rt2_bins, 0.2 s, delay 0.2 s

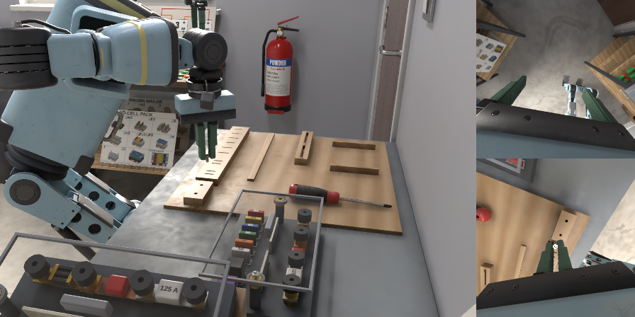R 232 -493 902, 1 0 -100, -100 -5 -1, 10. L 418 369 1046, 0 0 -100, 0 -100 0, 110. Base. Camera 31 -1338 1255, 28 88 -39, 95 -30 0

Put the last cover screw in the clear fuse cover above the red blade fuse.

0 146 97 136 128 128 151 239 128 128 128 128 128 128 0 128 128 128
